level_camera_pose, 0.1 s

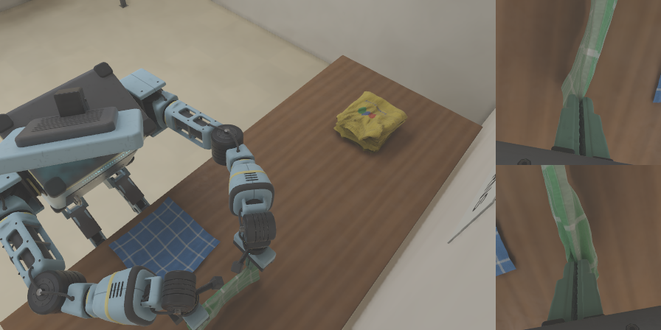R -106 980 259, 5 100 3, 68 -1 -73, 2. L 45 980 400, -5 100 -3, -69 -1 72, 2. Base. Camera 1903, 3 79 61, 100 -4 0
R473745315505600503568499427002 L511745350495600497431499572002 B500500500

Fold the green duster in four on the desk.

R471742317504600503570499429000 L508742353495600496429499570002
